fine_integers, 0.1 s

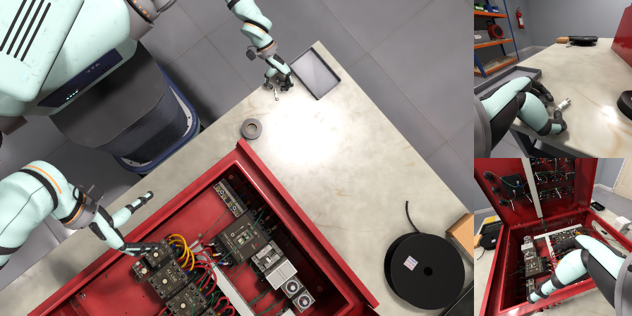R 483 -55 399, 25 69 -68, 78 -56 -28, 81, tips 13 -10 103, 18 89 104, 3 90 105. L 366 410 8, 45 -53 -72, -77 -64 0, 13, tips 15 -21 91, 14 -57 91, 5 -37 63. Camera 548 95 1027, -9 8 -99, 63 78 0
48283,-5516,39864,-22387,-9930,-7405,8060,1259,-1032,10331,1784,8896,10429,338,8961,10529,36560,41007,755,24029,-11268,9693,1274,1454,-2140,9056,1444,-5696,9144,509,-3652,6291

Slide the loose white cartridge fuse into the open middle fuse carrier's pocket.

48261,-5518,39874,-22378,-9930,-7429,8060,1258,-1031,10331,1785,8896,10429,337,8961,10529,36894,40579,-14,24036,-11276,9681,1270,1496,-2158,9030,1464,-5696,9174,508,-3655,6303
